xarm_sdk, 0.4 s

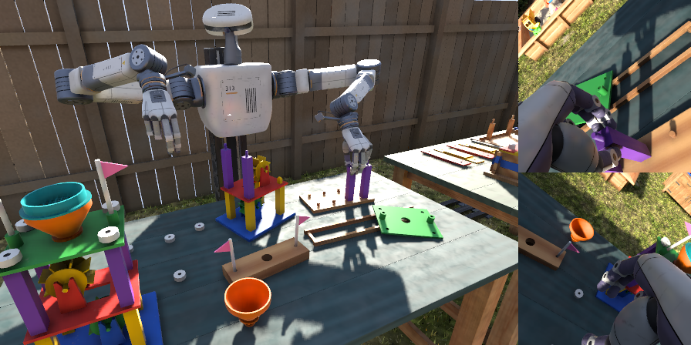R 480 -320 302, 0 0 -100, 100 0 0, 53, tips 15 13 124, 24 80 125, 6 81 126, -10 40 66, -21 39 60. L 504 247 130, 0 0 -100, -99 12 0, 18, tips 15 -30 124, 24 -62 125, 6 -63 125, -10 -40 65, -21 -39 58. Base. Camera 1243 -389 529, -85 34 -40, 39 92 -4
right.set_servo_cartesian([480.3, -320.3, 301.7, -179.9, -0.2, 90.0])
right.set_gripper_position(465)
right.move_thumb(15.2, 12.9, 124.3)
right.move_index(23.6, 80.3, 125.4)
right.move_middle(6.1, 80.6, 125.7)
right.move_ring(-9.8, 40.3, 65.8)
right.move_little(-21.3, 39.3, 59.8)
left.set_servo_cartesian([504.2, 247.4, 130.1, 180.0, 0.0, -96.7])
left.set_gripper_position(158)
left.move_thumb(14.9, -29.7, 124.3)
left.move_index(23.8, -62.2, 125.4)
left.move_middle(6.0, -62.8, 124.9)
left.move_ring(-9.8, -40.3, 65.0)
left.move_little(-21.4, -39.0, 58.3)
base.move(0.0, 0.0, 0.0)

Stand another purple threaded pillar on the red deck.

right.set_servo_cartesian([480.2, -320.3, 301.8, -179.9, -0.2, 90.0])
right.set_gripper_position(466)
right.move_thumb(15.3, 13.0, 124.3)
right.move_index(23.6, 80.9, 125.4)
right.move_middle(6.1, 81.2, 125.7)
right.move_ring(-9.8, 40.3, 65.9)
right.move_little(-21.1, 39.3, 59.8)
left.set_servo_cartesian([504.1, 247.4, 144.8, 180.0, 0.0, -96.7])
left.set_gripper_position(19)
left.move_thumb(16.8, -48.7, 118.6)
left.move_index(22.8, -52.2, 122.4)
left.move_middle(5.4, -54.9, 122.1)
left.move_ring(-9.7, -40.3, 60.7)
left.move_little(-19.9, -39.1, 55.0)
base.move(0.1, 0.2, 0.0)
